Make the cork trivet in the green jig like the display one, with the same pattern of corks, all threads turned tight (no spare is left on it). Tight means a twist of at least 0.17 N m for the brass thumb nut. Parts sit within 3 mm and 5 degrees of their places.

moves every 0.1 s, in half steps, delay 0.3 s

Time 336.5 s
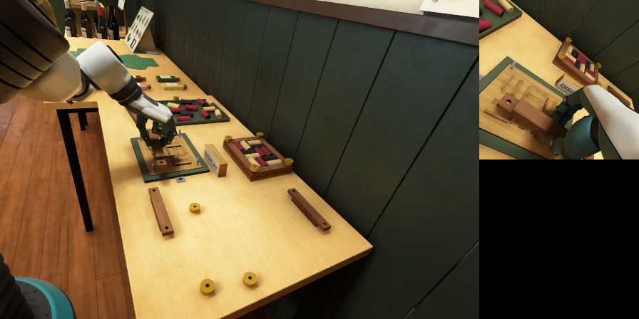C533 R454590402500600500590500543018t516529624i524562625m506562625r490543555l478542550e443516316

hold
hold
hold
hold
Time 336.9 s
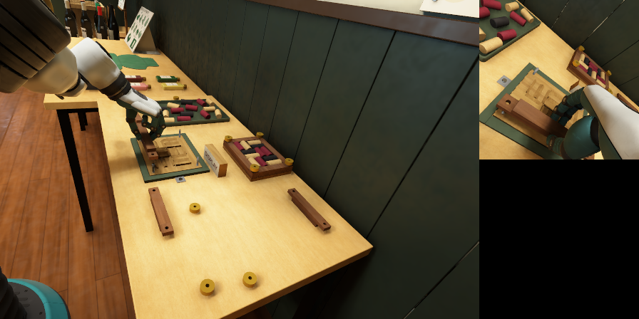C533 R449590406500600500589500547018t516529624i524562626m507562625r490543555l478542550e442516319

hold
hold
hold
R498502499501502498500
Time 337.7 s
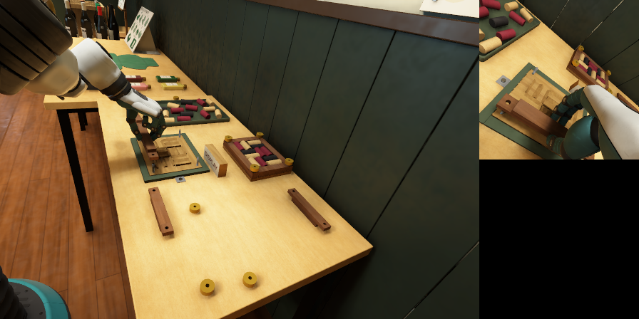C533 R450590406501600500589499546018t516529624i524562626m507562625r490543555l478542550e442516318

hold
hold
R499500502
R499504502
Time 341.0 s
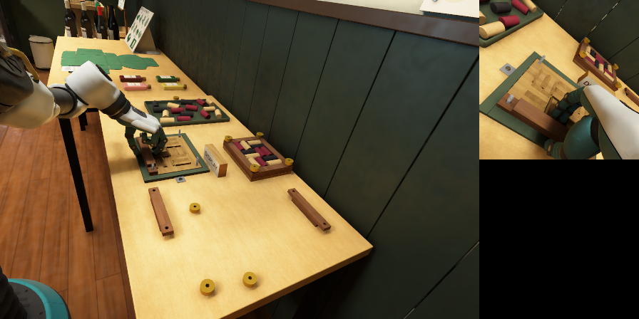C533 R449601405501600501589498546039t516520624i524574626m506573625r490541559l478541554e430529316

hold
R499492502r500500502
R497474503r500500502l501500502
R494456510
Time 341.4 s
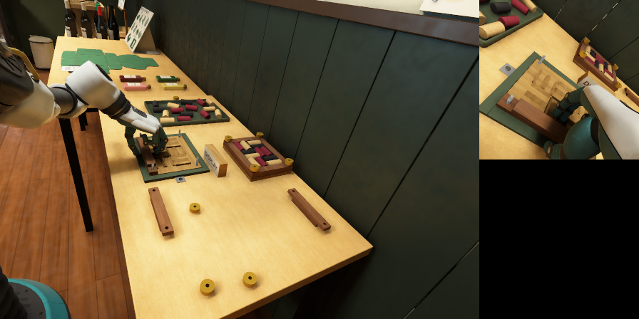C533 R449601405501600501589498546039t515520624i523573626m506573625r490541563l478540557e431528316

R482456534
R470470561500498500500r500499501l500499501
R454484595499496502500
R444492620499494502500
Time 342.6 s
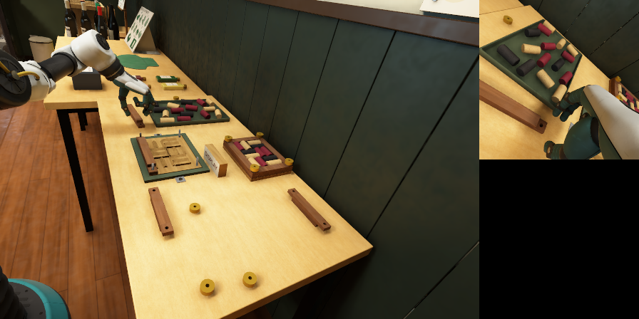C533 R428593452500600500585500552039t515520624i523573626m506573625r490540566l478539560e400546355

R486520530
R494524510502500501500
R498518499
hold
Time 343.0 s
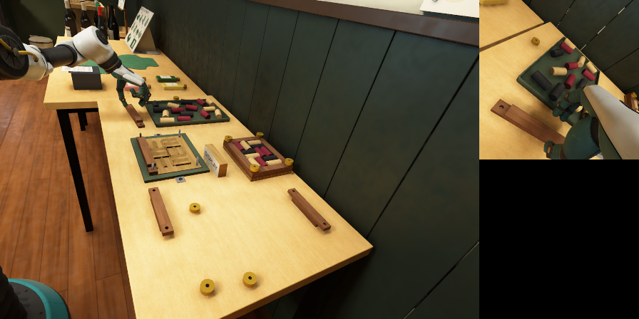C533 R419596471500600499584500554039t516520624i523573626m506573625r490540566l478539560e386540377

hold
hold
hold
hold
R501494496
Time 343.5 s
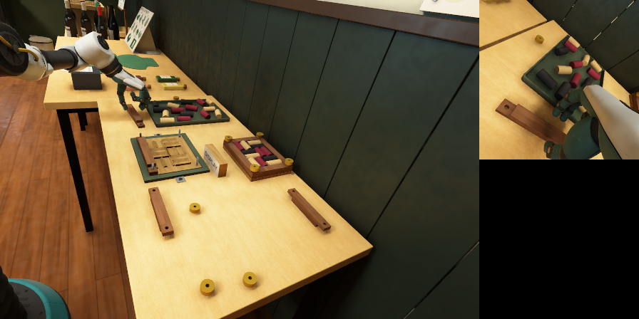C533 R419598471500600500584501554039t516520624i523573626m506573625r490540566l478539560e386540378

hold
hold
hold
R498512496501498498500t499505500i500493500m500495500
R498524496
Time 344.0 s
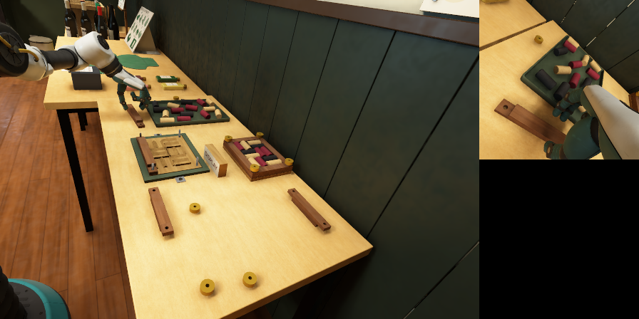C533 R419598470500600500584500554039t516520624i523573626m506573625r490540566l478539560e386540377

R497526495t500505500i500493499m500495500
R498514499t500504500i500493499m500495500
Rt500504500i500494500m500495500
R498498499t500504500m500495500
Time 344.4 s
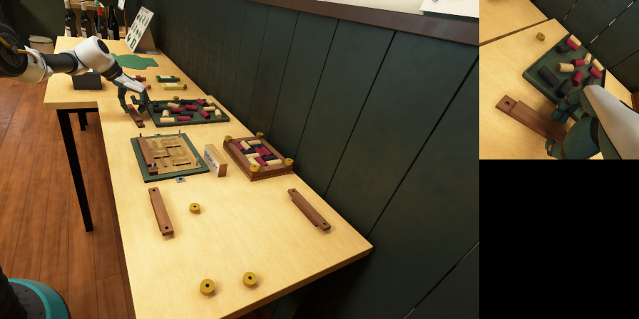C533 R419602470500600500583500555028t515524624i523566626m506569625r490540566l478539560e386540377

Rt500504500i500495500m500494500
Rt500499500i500500499m500495500
Rt500499500m500494500
R497494497t500506499i500496499m500499499
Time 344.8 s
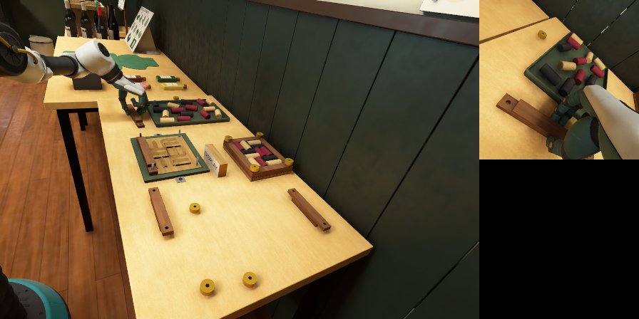C533 R419603470500600500583500555020t515527625i524562626m506563626r490540566l478539560e386540378

R497474497t501512497i499494499m500498498r500500498l501501498
R500452497t501516496i499492498m500497497r500500497
R508434491i499493498m499495497l501501497
R520432480t502512497r500500497l501500497
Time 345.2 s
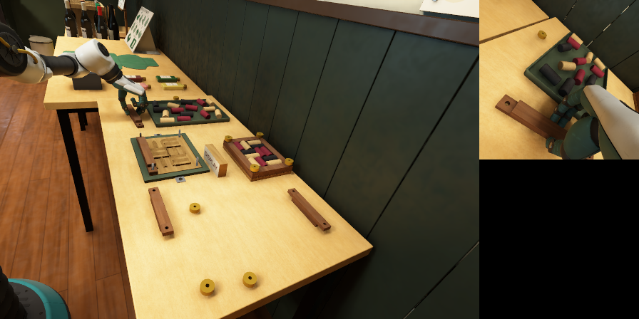C533 R419603470500600500583500555019t515526625i524560625m506561626r490540566l478539560e385540378

R549450455500504500500r500500497
R578474429m500495498r500500497l500500498
R595490412500506500500r500500497l500500498
R596494411
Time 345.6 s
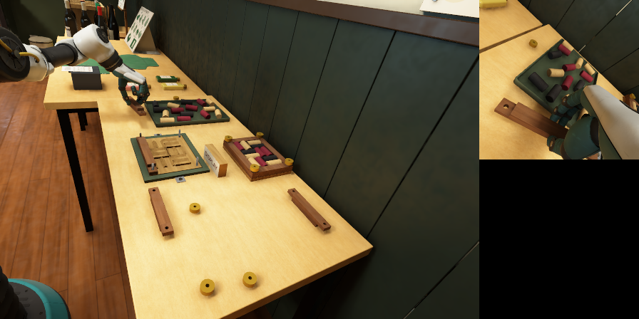C533 R421591468500600501584500555018t514528624i524560626m506561625r490540562l479540556e388541374

R596496411500506500500r500501497l500501498
R595496412
R597494412498506499500
R596494414498506499500i498492498r500501498l500501498
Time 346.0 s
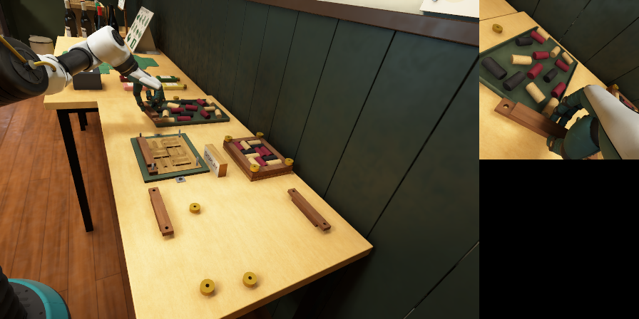C533 R442590449500600501586499552018t515528624i524560626m506561625r490540559l479540554e410542355

R596496414500506500500
R592496415500504500500
R581498425500504500500r500502499
R566500440
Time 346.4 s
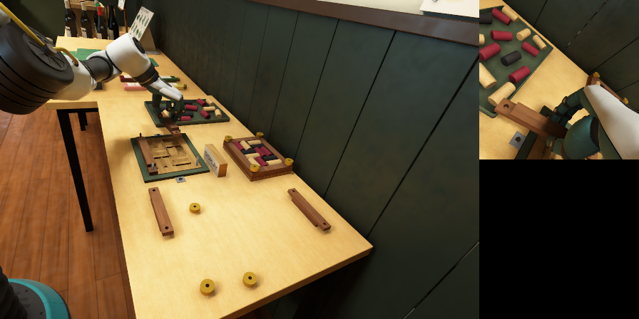C533 R462590432501600500588499548018t515528624i524560626m506561625r490541556l478541551e432530339

R538504464
R516506484
hold
R499500502498502499500
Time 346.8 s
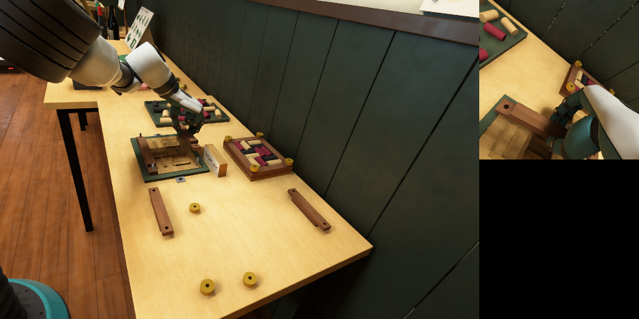C533 R475590420500600501588499547018t515528624i523560626m506561625r490543556l478541551e444516332

hold
hold
hold
Ri499492497m500496499
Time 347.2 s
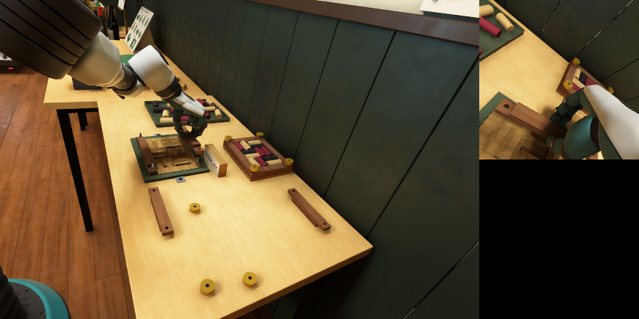C533 R476592419501600500589499546018t515528624i523560626m506561625r490543556l478541551e444515331

hold
R496496502
hold
hold
hold
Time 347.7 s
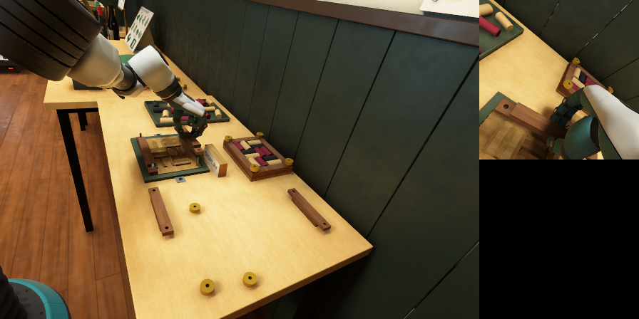C533 R476592419501600500589499546018t515528624i524560626m507561625r490543556l478541551e444516331

R500500500509504502500
R500504500516508503500
R501506498513506500500
R498506499506502500500
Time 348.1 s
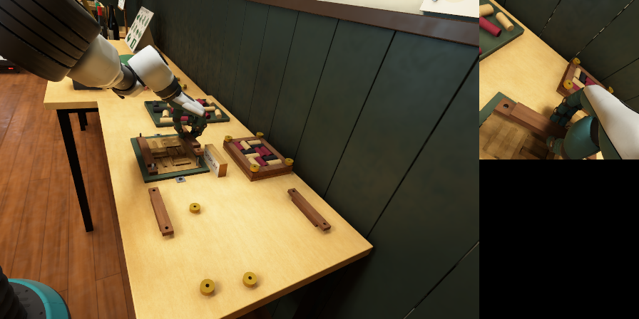C533 R476592420500600502589499545018t515528624i524560626m507561625r490543556l478541551e444516331

R499504502
R499506502
R497508500
R496508499
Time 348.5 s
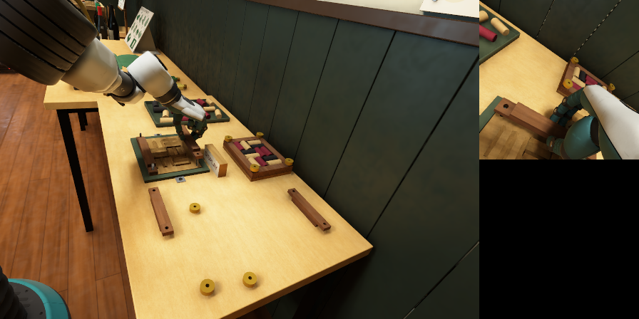C533 R476593420500600508590497543018t515528624i524560626m507561625r490543556l478541551e443516330

R497504500
hold
Rt503512497
hold
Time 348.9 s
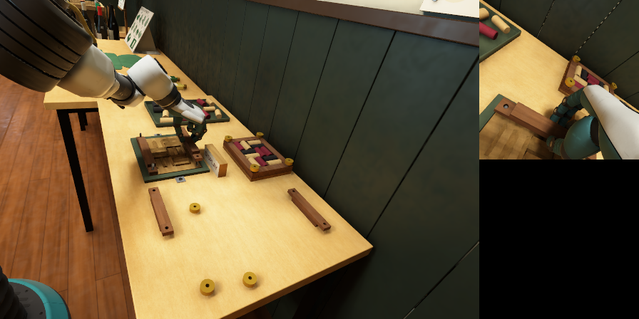C533 R476595420500600508590497543018t514528624i524560626m507561625r490543556l478541551e441519330

hold
R502504501
R505512504500502500500
R503518503
R500518503
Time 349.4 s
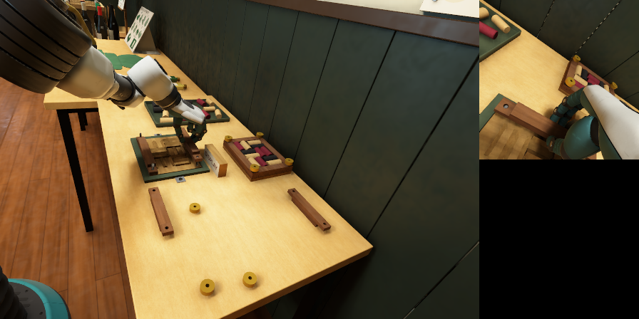C533 R476596420500600508590497543018t515528624i524560626m507561625r490543556l478541551e441520330

R499514502
R499510502
hold
hold
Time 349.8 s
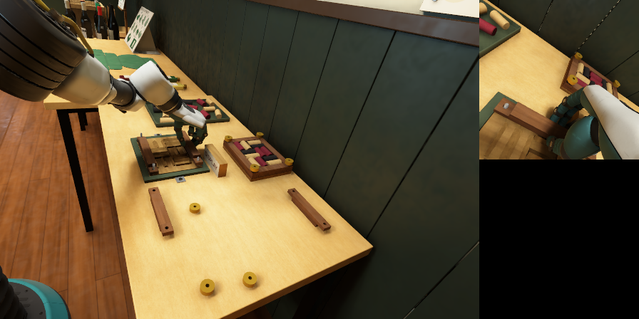C533 R477600420500600507591497542018t515528624i524560625m507561625r490543556l478541551e438524331

hold
Rt502506499i499496499m500498500
Rt499500500i500499500m500499500
Rt500498500i500502500m500502500
Rt500496500i500504500m500505500
Rt501491500i500514500m500513500r500499502l500499501
R497496500t501488500i500516500m500514500r500496503l501497503
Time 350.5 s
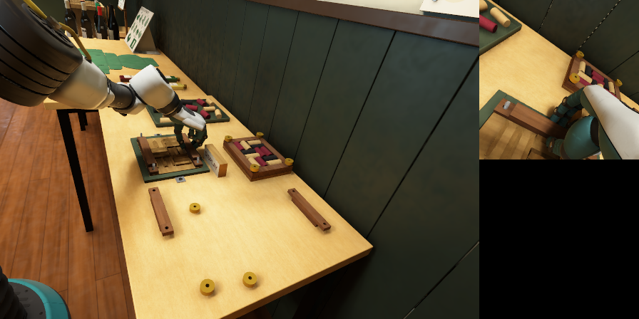C533 R477601420500600508591497542019t514526625i524560626m507561626r490543556l478541551e437525331

Rt500494500i500512500r500498506l501498505
Ri500505500r500499504
Rr500500503l500500502
Rt500501500r500500502l500501503
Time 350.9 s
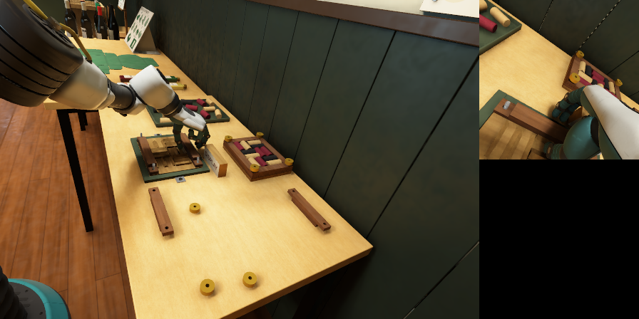C533 R477601420500600508591497542043t515516625i524574626m507574626r490540558l478539553e437525331

hold
Rr500500502
R499482502r500500502l500500502
R500456500500498500500
R506442508498492499500r500500502
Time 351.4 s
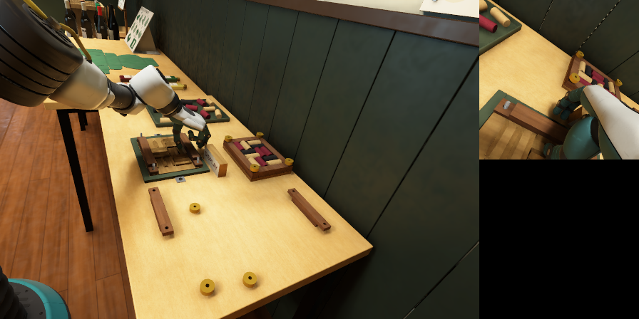C533 R477601420500600508591497542045t515517625i524577626m507577626r490540563l478540558e437525331

R516444518496482499500l501499500
R528462532494470500500
R539480541493462499500
R542492543493458499500
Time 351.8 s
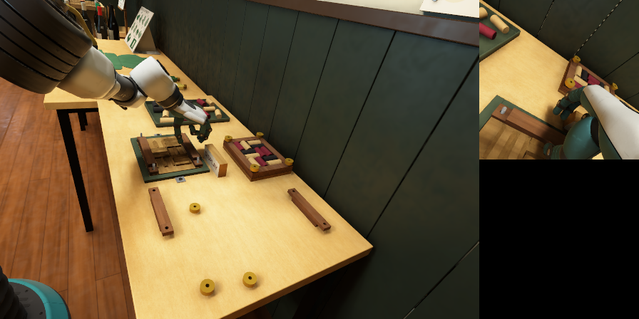C533 R478593421500600507589497545045t515517625i524577626m507577626r490540565l478540560e444516331

R537498539493462499500
R525496526494472498500
R511496512
hold
